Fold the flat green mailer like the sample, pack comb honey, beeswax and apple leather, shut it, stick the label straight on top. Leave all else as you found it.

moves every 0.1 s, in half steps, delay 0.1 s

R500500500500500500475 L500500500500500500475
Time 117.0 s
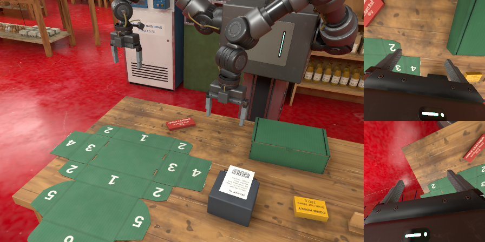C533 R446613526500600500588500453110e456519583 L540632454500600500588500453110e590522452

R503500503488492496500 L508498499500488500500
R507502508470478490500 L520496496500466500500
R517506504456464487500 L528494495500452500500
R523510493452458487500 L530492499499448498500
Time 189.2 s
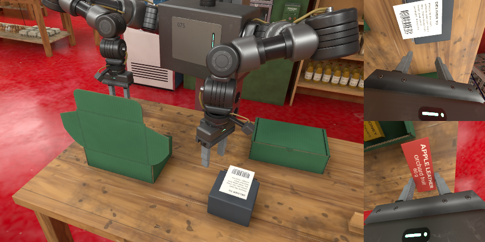C533 R442638491500600500406500533049e393544518 L527633401500600500434500425058e585544406

L581500406500458500500
L582500408499472498500e543508507
L582500408499486498500e533504507
L580498407e524502506
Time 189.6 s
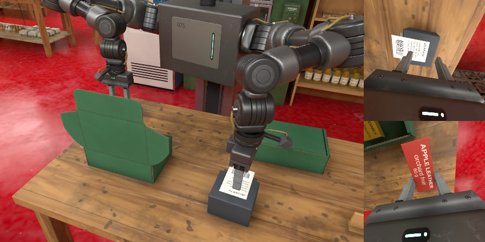C533 R442638491500600500406500533049e393544518 L544633382500600501458501409058e597548406

L579498405
L579500405
L580502407
L580506407
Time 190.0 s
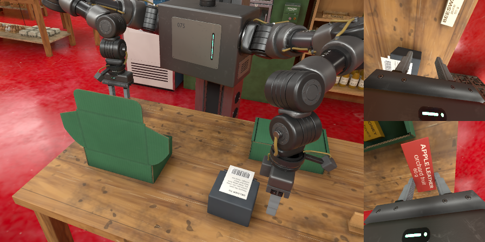C533 R442638491500600500406500533049e393544518 L560633363500600501460501408058e600549407

L573524412
L566548421
L546580441
L527596464
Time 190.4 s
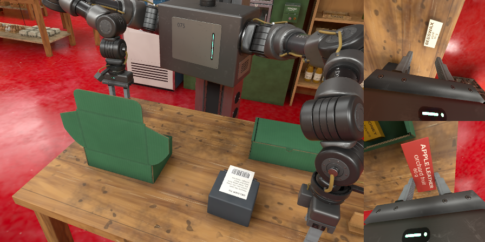C533 R442638491500600500406500533049e393544518 L576638346500600501460501408058e593555404

L509572484e485558489
L500530494e498530494
hold
L499498503
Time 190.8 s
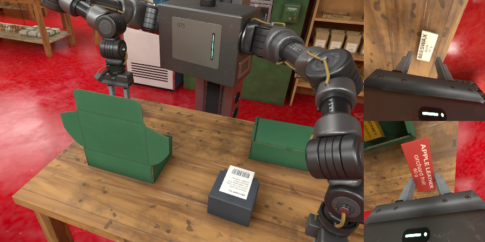C533 R442638491500600500406500533049e393544518 L579652341500600501460501408058e589566401

hold
hold
L499528496500500500497
L498554494
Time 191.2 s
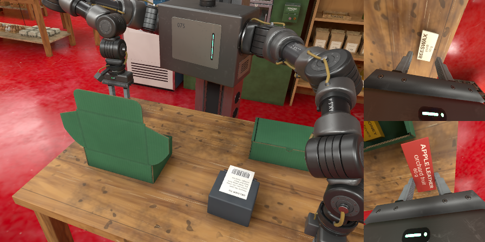C533 R442638491500600500406500533049e393544518 L579651341500600500460500408058e589567401

L499568496
L499562496498500501497
L500538500498500501497
L501514502500500500497
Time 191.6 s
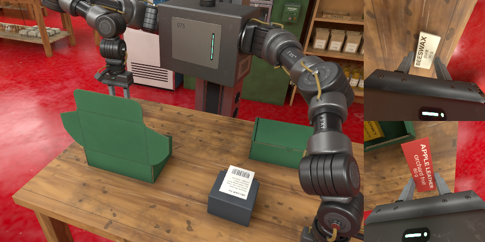C533 R442638491500600500406500533049e393544518 L579663340500600500460500408053e587575400

L500498500500500500497
L500498500500500500497
L500500500500500500497
L500500500500500500497
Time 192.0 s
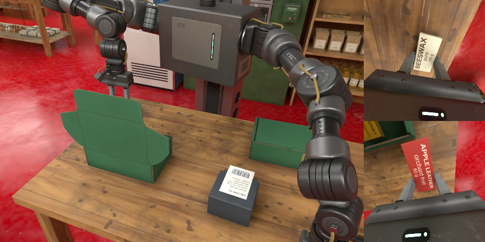C533 R442638491500600500406500533049e393544518 L579665340500600500460500408047e586576400

L500500500500500500497
L500500500500500500497
hold
hold
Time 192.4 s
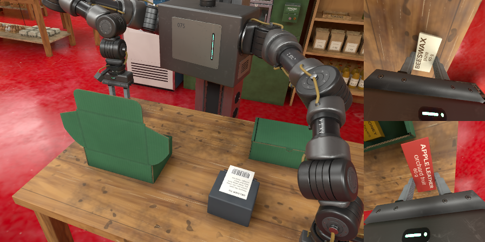C533 R442638491500600500406500533049e393544518 L579665340500600500460500408045e586576400

hold
L499452503500500500497
L497406503
L491380510498502501500
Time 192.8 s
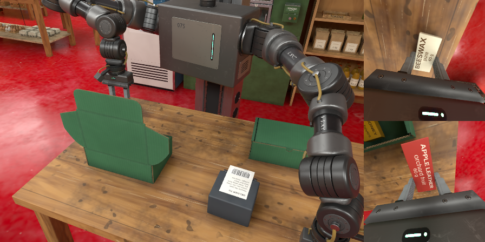C533 R442638491500600500406500533049e393544518 L579659340500600500460500408045e587574400

L482386524500506500500
L464402544500520500500
L447422562502534499500
L434450577502544499500
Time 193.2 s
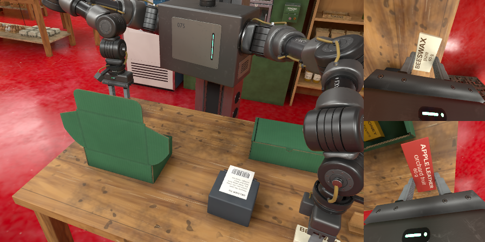C533 R442638491500600500406500533049e393544518 L574638346500600499452499412045e593559403

L426472587500546500500e533460517
L422490593500546500500e520468514
L420498593502546499500
L420500593503548501500
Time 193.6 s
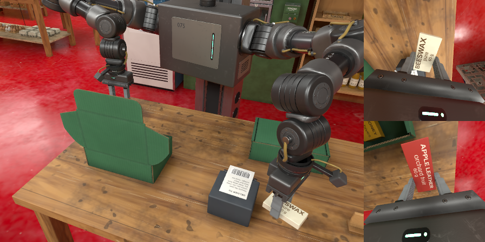C533 R442638491500600500406500533049e393544518 L559633364500600499427500432045e600550406

L422500591503546501500
L420500591503546501500
L420502593500546500500
L420502593500546500500e454484497
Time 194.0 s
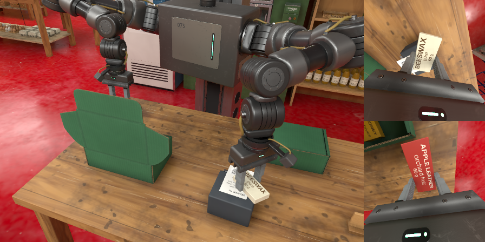C533 R442638491500600500406500533049e393544518 L544633382500600499409500459045e598548407

L420502593503546501500e443482497
L420500591503546501500
L420500591503546501500
L420500593502546499500
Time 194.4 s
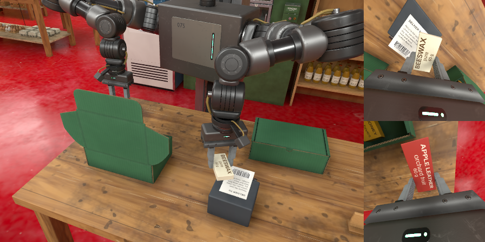C533 R442638491500600500406500533049e393544518 L528633400500600499401500489045e587545406

L420500591502546499500
L419500590500546500500e407484510
L416500587501544502500e403484516
L414500583501532502500e400490520
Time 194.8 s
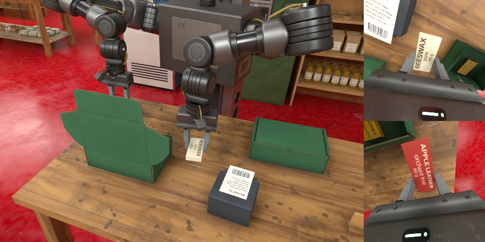C533 R442638491500600500406500533049e393544518 L512633418500600499402501522045e570542407

L410500578503518501500e396494525
L404500567
L398502557500502500500
L396516543
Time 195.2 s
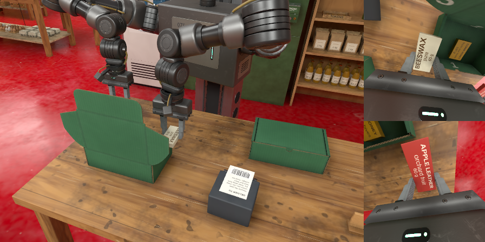C533 R442638491500600500406500533049e393544518 L493633433500600500406500533045e549540412

L405538531
L436572518
L471600507
L495616498
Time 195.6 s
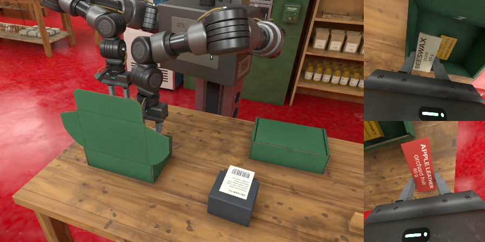C533 R442638491500600500406500533049e393544518 L477643439501600500406501533045e530547418

L502614495
L502582499
L501546502
L500516500
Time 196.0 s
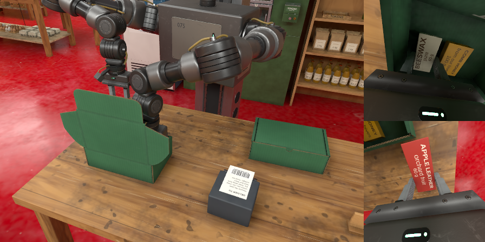C533 R442638491500600500406500533049e393544518 L476663439500600500406500533045e525563417

L502504499500500500507
hold
hold
hold
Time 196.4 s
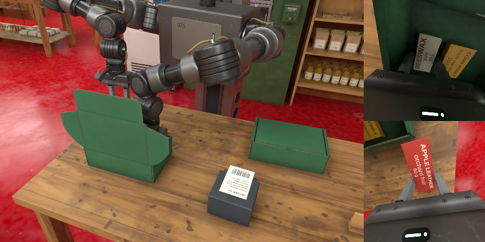C533 R442638491500600500406500533049e393544518 L476664439500600500406500533052e525565417

hold
hold
R503482463 L502454499500502500500
R505466425 L500410500500508500500
R508468398 L500382500501530502500
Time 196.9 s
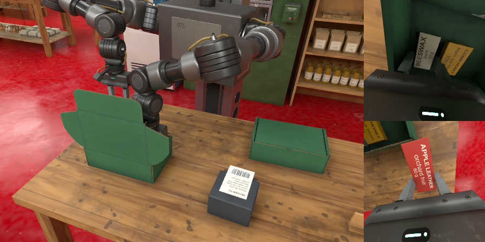C533 R442636487501600500406501533049e394544517 L476658439500600500406500534052e525563417

R508484394 L508388499500552500497
R505496391e548500442 L529400493500564500500
R505504391 L555420487499566498497
R506524399 L584452478500566500497
